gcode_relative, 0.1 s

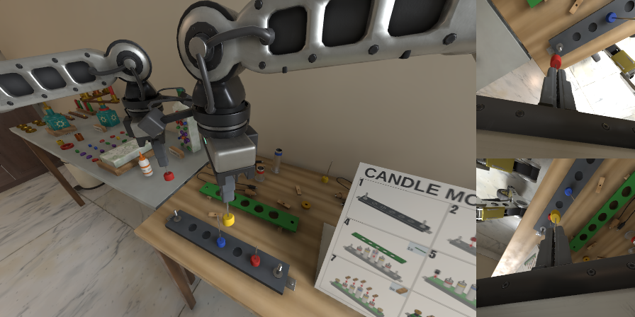R 308 106 1033, 0 0 -100, 80 60 0, 2. L 380 299 1009, 1 0 -100, -80 -60 0, 1. Base. Camera 124 27 1246, 78 25 -58, 30 -95 0

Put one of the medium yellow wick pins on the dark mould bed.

T1 G91 G1 X2.4 Y-1.6 Z-11.9 A0.0 B0.0 C-0.2 S0.0
T2 G91 G1 X0.0 Y0.0 Z0.0 A0.0 B0.0 C0.0 S0.5
